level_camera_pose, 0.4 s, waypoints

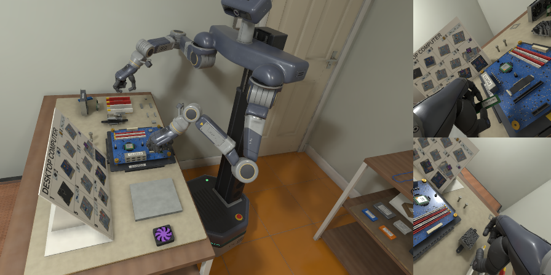R -325 615 1163, 1 100 0, -82 0 -57, 17, tips 17 24 106, 17 70 108, 7 43 74, -10 40 66, -21 39 59. L -106 697 833, -4 100 5, 96 3 27, 9, tips 17 -30 107, 18 -62 108, 7 -45 65, -10 -42 57, -22 -41 52. Base. Camera 797, 8 58 81, 99 -14 0
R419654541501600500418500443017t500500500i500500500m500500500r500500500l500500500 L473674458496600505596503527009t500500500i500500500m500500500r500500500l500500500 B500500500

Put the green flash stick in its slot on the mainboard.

R418654541500600500417500443017i499501500l500501500 L462679480492599507592504538000t500497498i501505498
